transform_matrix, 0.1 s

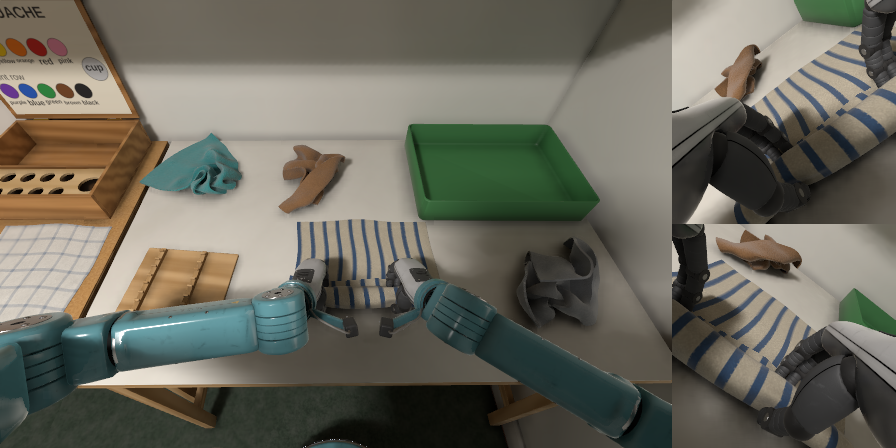R 420 -113 17, 9 16 -98, 100 1 9, 34, tips 15 23 124, 21 72 125, 4 73 126. L 419 27 17, 9 -15 -98, -100 -1 -9, 34, tips 15 -24 124, 21 -72 125, 4 -74 125. Base. Head 0 52. Camera 136 0 596, 62 0 -78, 0 -100 0
right matrix: -0.024 0.996 0.087 0.420 0.988 0.010 0.155 -0.113 0.154 0.089 -0.984 0.017; gripper: 0.034; thumb: 0.015 0.023 0.124; index: 0.021 0.072 0.125; middle: 0.004 0.073 0.126
left matrix: -0.003 -0.996 0.089 0.419 -0.988 -0.011 -0.153 0.027 0.153 -0.088 -0.984 0.017; gripper: 0.034; thumb: 0.015 -0.024 0.124; index: 0.021 -0.072 0.125; middle: 0.004 -0.074 0.125
base: 0.000 0.000 0.000
head: 0.000 0.901

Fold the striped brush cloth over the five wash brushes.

right matrix: -0.023 0.996 0.083 0.420 0.988 0.010 0.154 -0.113 0.153 0.086 -0.984 0.015; gripper: 0.019; thumb: 0.015 0.029 0.123; index: 0.021 0.069 0.125; middle: 0.004 0.070 0.125
left matrix: -0.002 -0.996 0.086 0.419 -0.988 -0.011 -0.151 0.028 0.152 -0.085 -0.985 0.015; gripper: 0.019; thumb: 0.016 -0.029 0.123; index: 0.021 -0.067 0.124; middle: 0.004 -0.073 0.125
